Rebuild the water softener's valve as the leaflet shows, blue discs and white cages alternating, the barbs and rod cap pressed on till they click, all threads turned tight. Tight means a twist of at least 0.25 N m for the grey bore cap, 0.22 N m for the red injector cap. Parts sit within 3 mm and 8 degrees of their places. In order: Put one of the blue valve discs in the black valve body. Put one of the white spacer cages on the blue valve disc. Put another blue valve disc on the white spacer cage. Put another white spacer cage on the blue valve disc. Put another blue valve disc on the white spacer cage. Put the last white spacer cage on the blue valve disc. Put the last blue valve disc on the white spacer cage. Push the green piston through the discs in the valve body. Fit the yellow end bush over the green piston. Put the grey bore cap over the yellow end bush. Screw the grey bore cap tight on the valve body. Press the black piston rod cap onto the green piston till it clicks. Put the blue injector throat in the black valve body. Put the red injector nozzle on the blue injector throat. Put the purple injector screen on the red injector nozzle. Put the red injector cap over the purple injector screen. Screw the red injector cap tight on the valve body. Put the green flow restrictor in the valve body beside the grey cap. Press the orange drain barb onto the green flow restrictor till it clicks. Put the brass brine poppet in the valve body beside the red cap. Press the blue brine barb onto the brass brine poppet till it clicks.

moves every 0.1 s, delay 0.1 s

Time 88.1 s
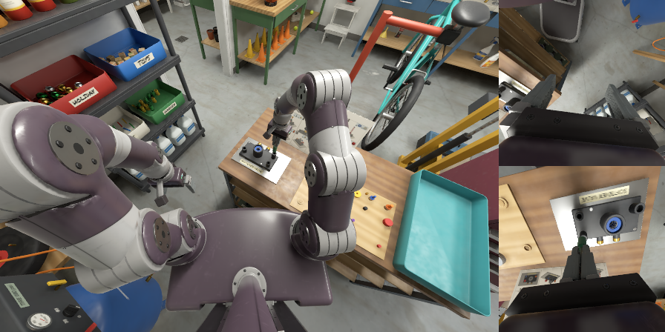C561 R529665375501600500415501552007e536559326 L436646305500600500400500496094e450531267

R463498515
R476504509
R488510504
R495512502
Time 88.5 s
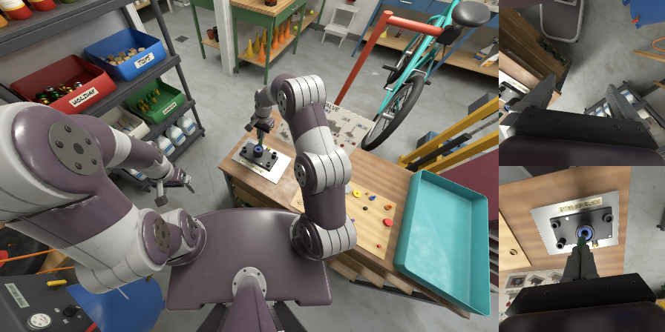C561 R513664381501600500415501552007e528564329 L436646305500600501400500496094e450531267

R499508500
hold
hold
hold
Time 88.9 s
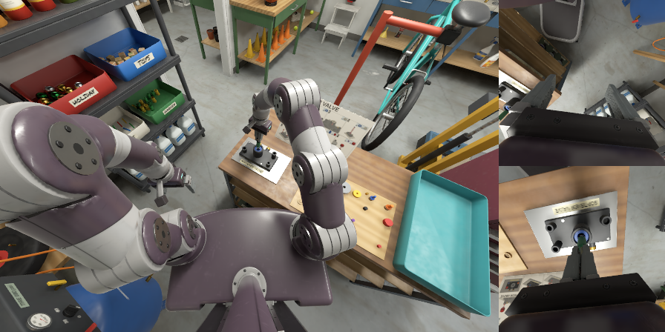C561 R511667382500600500415500552007e526567330 L436646304500600500400500496094e450531267

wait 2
R501500500
hold
R501499499
hold
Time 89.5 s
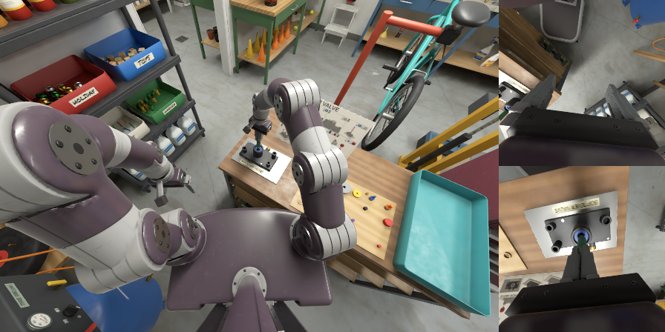C561 R512668382500600500415500552007e527567330 L436646305500600500400500496094e450531267

hold
hold
R501499499
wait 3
R501503499
R501508499
R501510499
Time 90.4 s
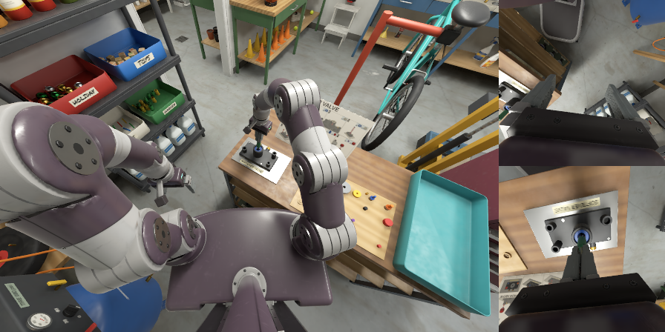C561 R512669382500600500415500552007e527568331 L436646305500600501400500496094e450531267

R501510499
R501510499
R500510499
R500514499
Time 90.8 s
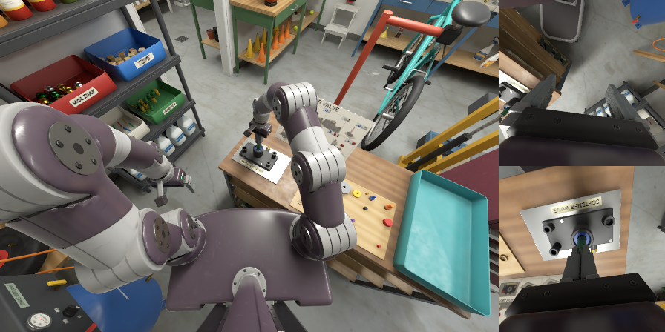C561 R512674382500600500415500552007e526571332 L436646305500600500400500496094e450531267

R500519499
R501521499
R501520498
R501515498
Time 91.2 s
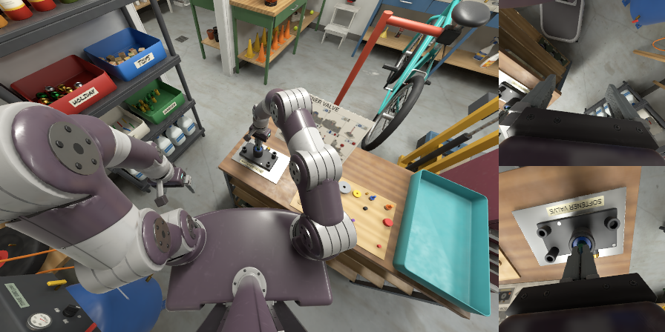C561 R512682382500600500415500552007e526576334 L436646305500600501400500496094e450531267

R501509499
R500504499
hold
hold
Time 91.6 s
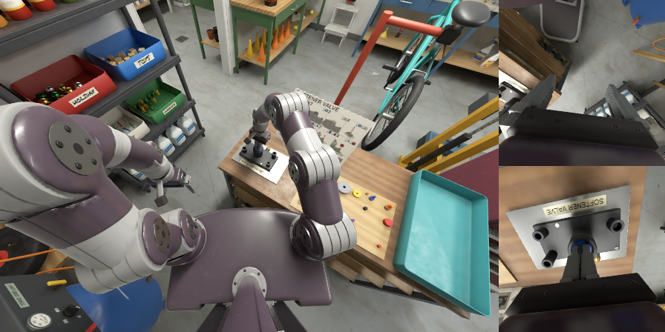C561 R512686382500600500415500552007e525579335 L436646305500600500400500496094e450531267

hold
R501499499500500500511
hold
hold
hold
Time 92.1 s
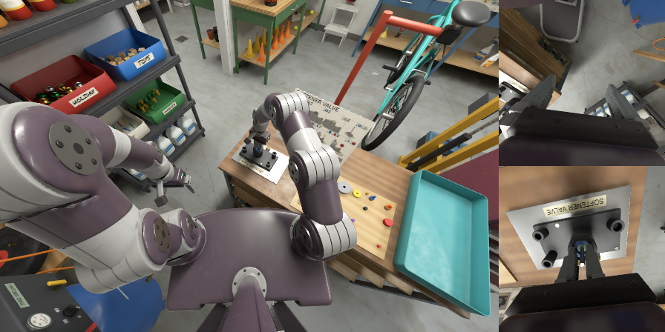C561 R512686382500600500415500552018e525579335 L436646305500600500400500496094e450531267

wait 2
R500493499
R500485499
R501473499
R501465499500500500534
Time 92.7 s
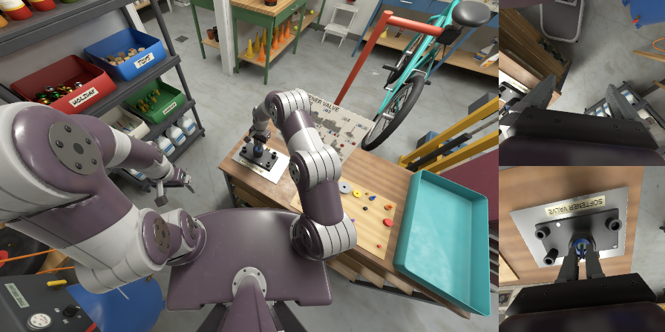C561 R512682382500600500415500552018e525577334 L436646304500600500400500496094e450531267

R503467498
R507475496499501500500
R515486493499503500500
R524495490500504500500
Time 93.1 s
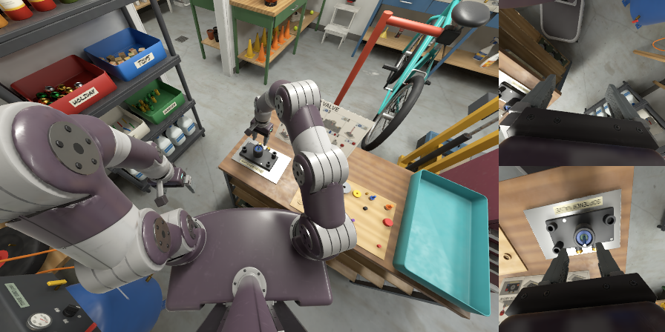C561 R514670381500600500415500553052e527568331 L436646305500600500400500496094e450531267

R537499484500506500500
R547501479500507500500
R553504475500509500500
R555506474500510499500e530488497 Le500501500
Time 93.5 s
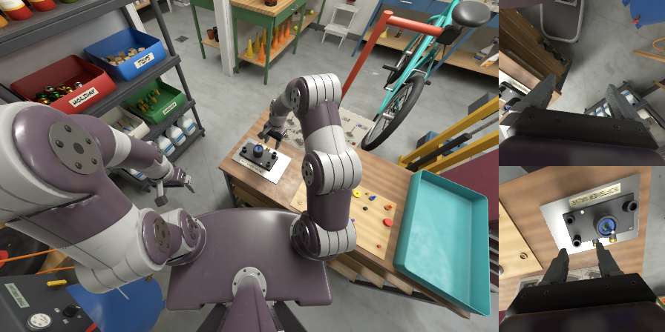C561 R530670374499600500421499561052e536562328 L436646305500600500400500496094e450531267

R556508474499510499500
R556509474499510499500
R557509474500510499500
R557508474500510499500
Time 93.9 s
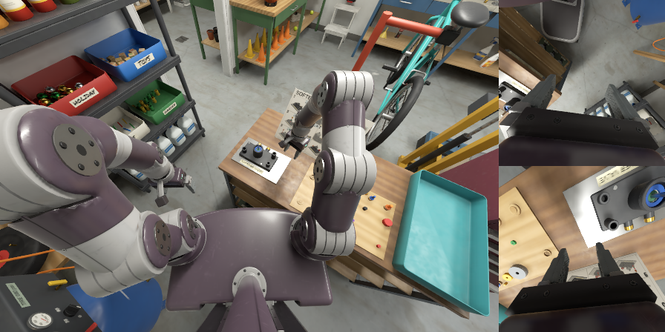C561 R554675364499600500430500572052e549559326 L436646305500600500400500496094e449532267

R556509474500510499500
R556510474500511499500
R555512474500510499500
R555513475499510499500
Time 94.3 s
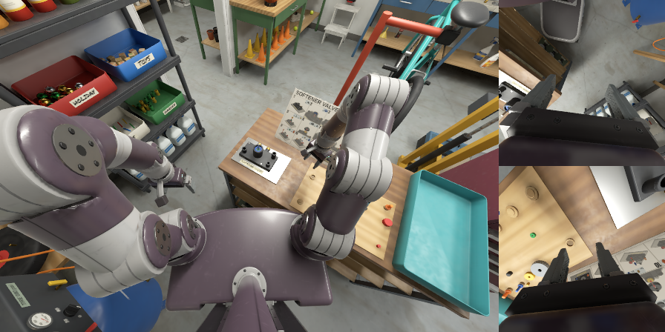C561 R581680352499600501444499583052e569561322 L435646305500600501400500496094e449532267

R555514475499510499500
R555515475500510499500
R555515475500510499500
R555515475500510499500
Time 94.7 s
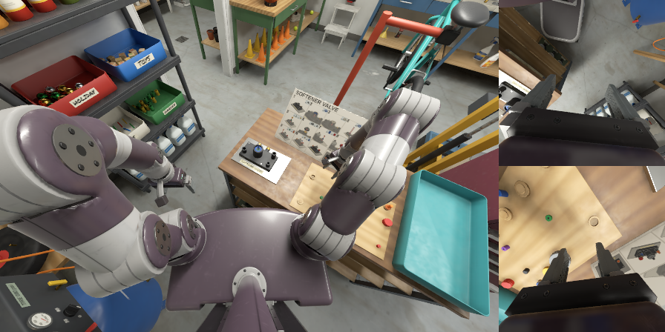C561 R602685343499600500455499589052e582565319 L435646305500600501400500496094e449532267

R555515475500510499500
R555515476500509498500
R553515477500509498500
R549514478499509499500
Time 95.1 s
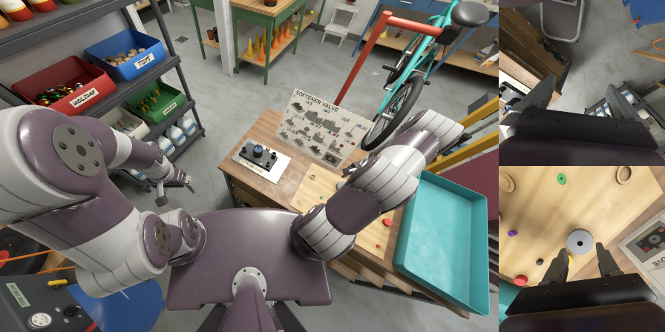C561 R628693332499600501469499595052e601576310 L435646305500600501400500496094e449532267

R539516482499507499500
R527517488500505499500
R514517493
R505513497
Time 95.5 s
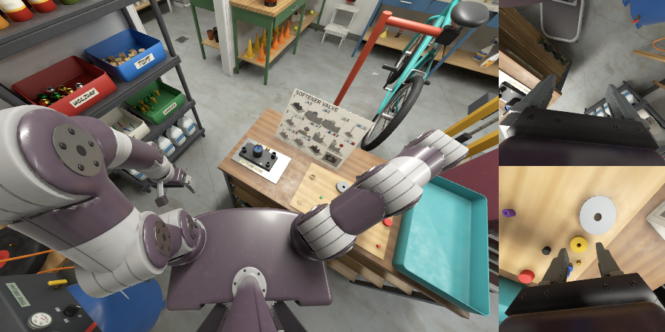C561 R640699326499600500477500597052e607583306 L435646305500600501400500496094e449532268

R501507499
R500502500
R499500500500500499500
R499499500
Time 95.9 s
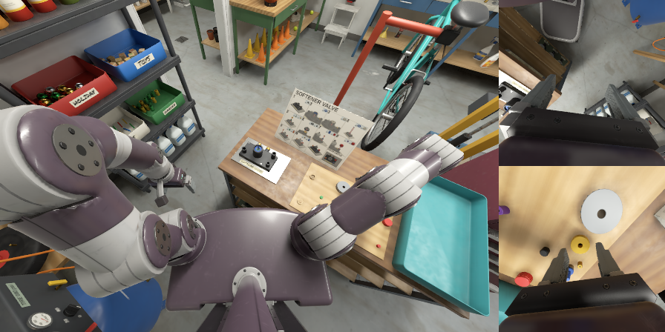C561 R641702326500600500477500597052e609587306 L435646305500600501400500496094e449532268

hold
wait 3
R498498500
hold
R498499499
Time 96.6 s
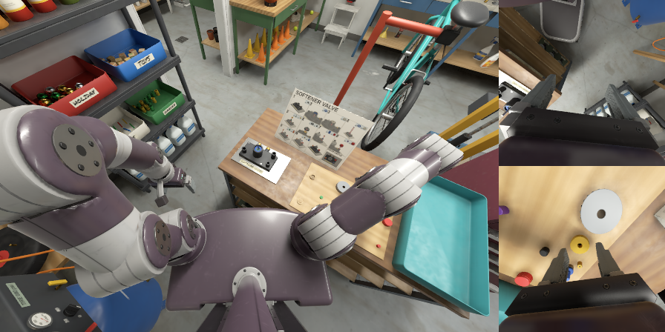C561 R641702326500600500477500597052e609587306 L435646305500600501400500496094e449532268

hold
hold
hold
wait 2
R499502499
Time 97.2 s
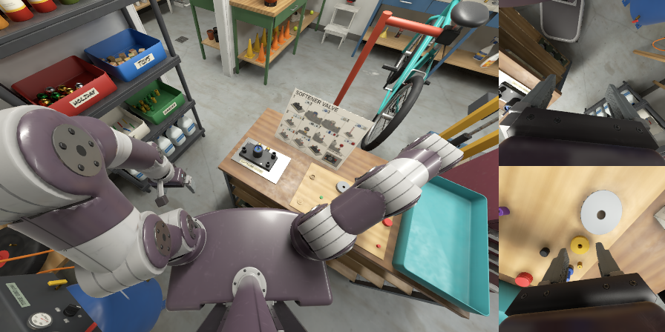C561 R640702326500600500477500597052e609586306 L435646305500600501400500496094e449532268

R499505498
R499510497
R498512497
R498510498
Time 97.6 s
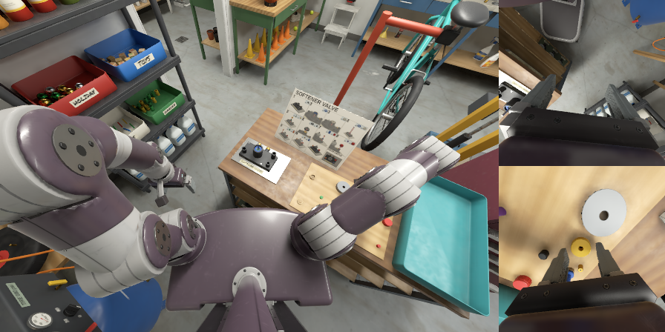C561 R640706325500600500477500597052e610590306 L435646305500600501400500496094e449532268

R499507499
R499503499
hold
hold
